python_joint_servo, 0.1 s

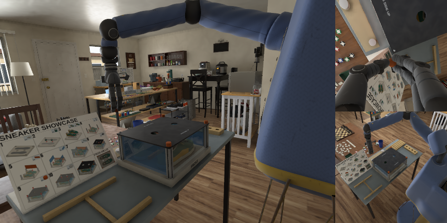R joints 115 4 -115 81 -70 30 8, 820 116 305, -4 2 -100, -93 37 4, 6, tips 0 -15 175, 15 11 177, -15 15 178. Torso joints 734. Base. Camera 55 610 476, 64 -74 -23, -76 -65 -4
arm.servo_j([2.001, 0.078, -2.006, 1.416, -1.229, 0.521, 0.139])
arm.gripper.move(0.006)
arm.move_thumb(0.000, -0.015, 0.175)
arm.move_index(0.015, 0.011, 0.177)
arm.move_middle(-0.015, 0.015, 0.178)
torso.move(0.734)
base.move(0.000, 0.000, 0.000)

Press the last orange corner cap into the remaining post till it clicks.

arm.servo_j([1.962, 0.089, -1.998, 1.462, -1.207, 0.486, 0.180])
arm.gripper.move(0.000)
arm.move_thumb(0.000, 0.009, 0.163)
arm.move_index(0.015, -0.005, 0.170)
arm.move_middle(-0.015, -0.008, 0.167)
base.move(0.000, 0.000, -0.001)
